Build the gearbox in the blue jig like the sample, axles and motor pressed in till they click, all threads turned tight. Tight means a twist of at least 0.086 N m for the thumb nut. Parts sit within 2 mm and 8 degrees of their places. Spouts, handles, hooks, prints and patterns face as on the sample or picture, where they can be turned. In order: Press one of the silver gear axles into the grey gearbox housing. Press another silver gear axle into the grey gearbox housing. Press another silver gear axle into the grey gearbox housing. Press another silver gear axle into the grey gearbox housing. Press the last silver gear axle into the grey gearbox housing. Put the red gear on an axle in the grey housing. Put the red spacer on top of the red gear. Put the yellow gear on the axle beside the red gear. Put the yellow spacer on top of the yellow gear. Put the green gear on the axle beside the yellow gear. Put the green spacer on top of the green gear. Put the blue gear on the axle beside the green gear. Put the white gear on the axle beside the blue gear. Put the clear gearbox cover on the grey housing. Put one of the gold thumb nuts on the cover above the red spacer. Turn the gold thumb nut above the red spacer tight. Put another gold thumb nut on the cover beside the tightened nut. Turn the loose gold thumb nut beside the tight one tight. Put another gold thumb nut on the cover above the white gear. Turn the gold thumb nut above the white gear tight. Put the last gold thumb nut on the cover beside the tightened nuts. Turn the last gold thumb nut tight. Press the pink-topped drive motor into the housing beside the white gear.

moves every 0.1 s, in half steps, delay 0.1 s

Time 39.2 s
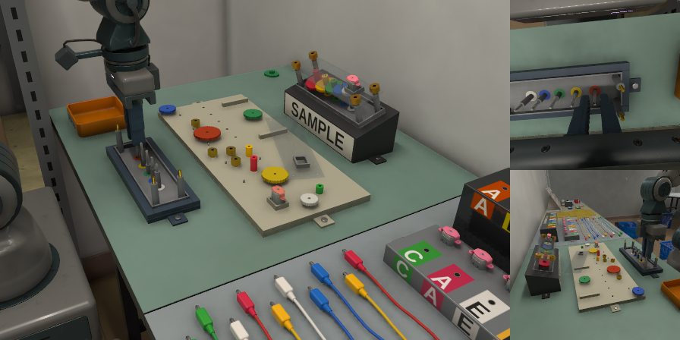C532 R451602437499600500451499587013e389503389

R500498500
R500480500
R502462501500498500500
R517454512500490500500
R534460524498478499540
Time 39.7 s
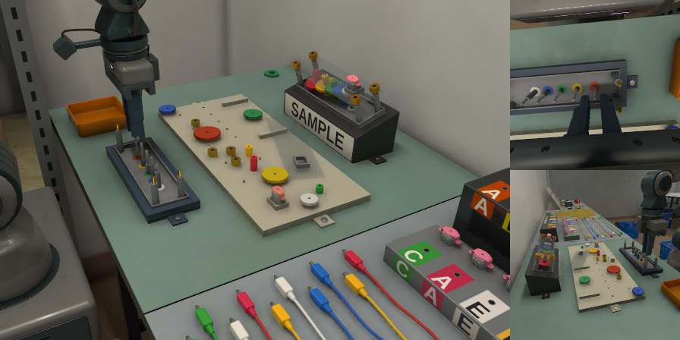C532 R451597437499600500450499586013e387504388

R548476532498460499540
R552492534500446500528
R554502536500436500500
R554504536500430500500
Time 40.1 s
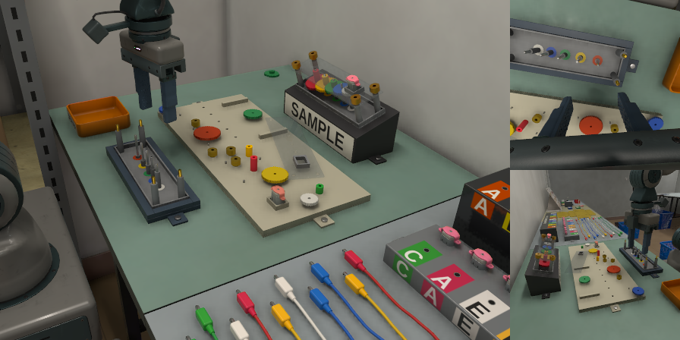C532 R461593444499600500426500567059e396502392

R554506536500426500500
R552506534502424501500
R548510532502424501500
R541514528501424498500
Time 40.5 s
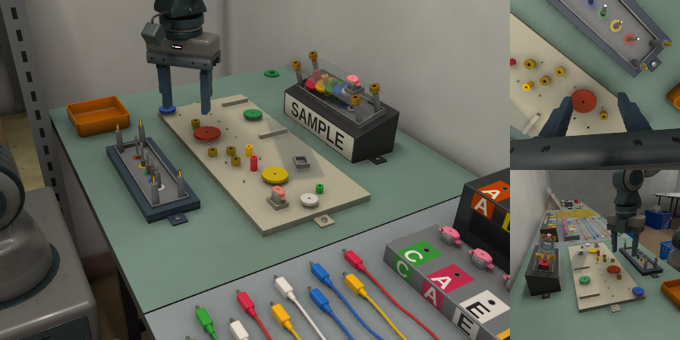C532 R472594451498600500402498520059e409502398

R533522523501428498500
R522524517501432498500
R512522508500436500500
R506516502500444500500
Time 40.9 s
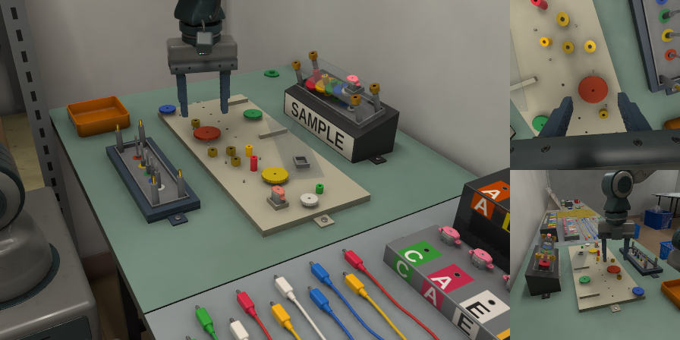C532 R478599455499600500405499469059e417503403

R502508501500466500500
hold
R500500500
hold
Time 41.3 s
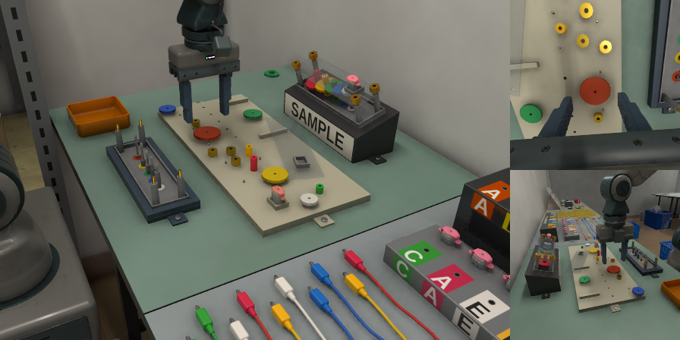C532 R478600456499600500413499450059e419503404

R500504500
R500518500
R500532500
R500538500
R500536500
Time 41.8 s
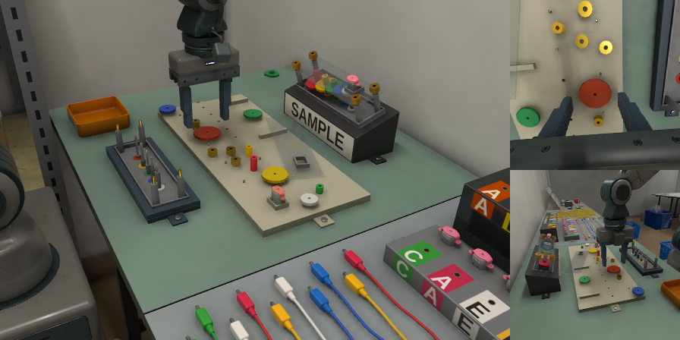C532 R478605456499600500413499451059e421504406

R498524499
R500510500
R500502500
hold
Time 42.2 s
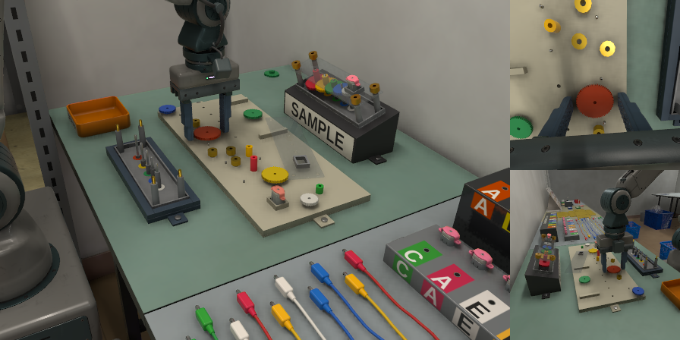C532 R478609456499600500413499451059e422504407

R501500498500500500460
R500498500500500500460
R500500500500500500460
R500500500500500500490
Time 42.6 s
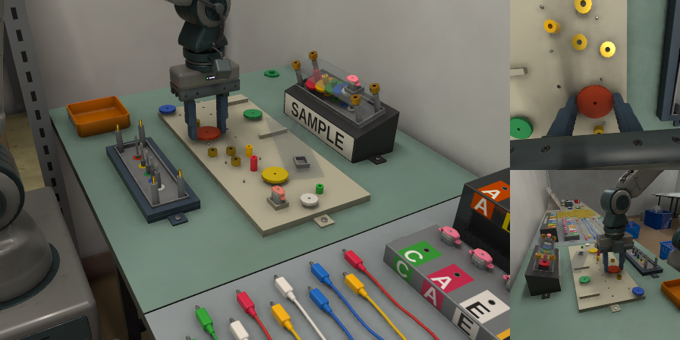C532 R478609455499600500413499451046e422504407

R500500500500500500490
R500500500500500500490
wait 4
R500484500
R498464499
R493442496
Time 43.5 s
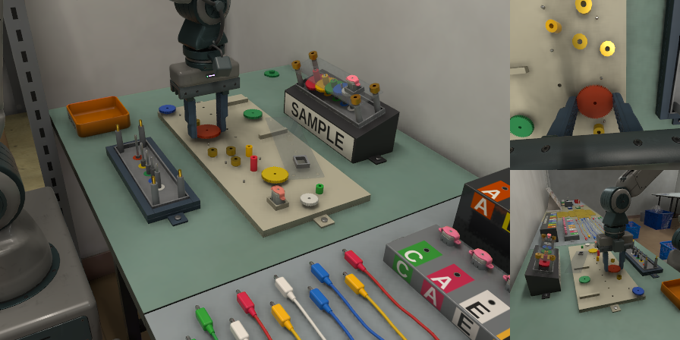C532 R478607456499600500413499451046e422504406

R485430489
R460438473
R436458456
R419480445
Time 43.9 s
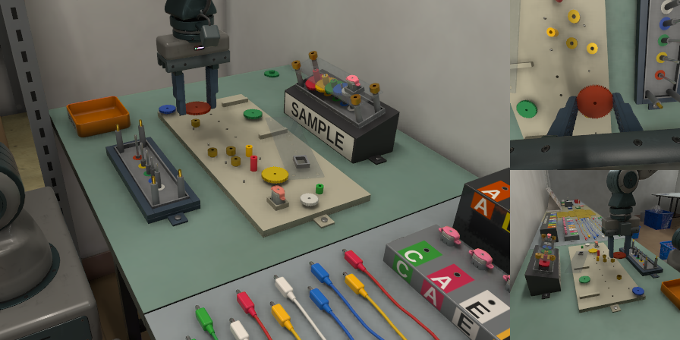C532 R472594452499600500413499450046e413502401

R416494441
R421504445
R429510452e424512463
R452516468
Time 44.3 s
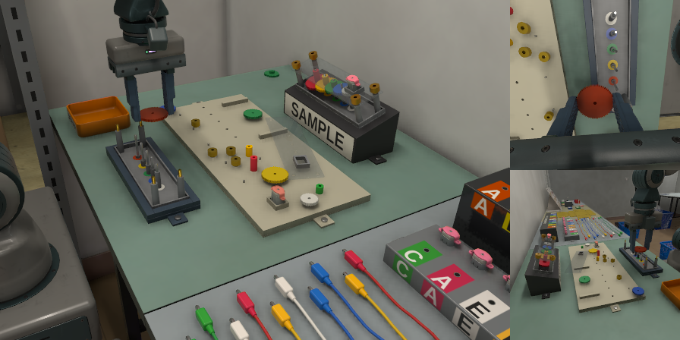C532 R456593440499600500413500450046e394502390

R473520481
R490516493
hold
hold
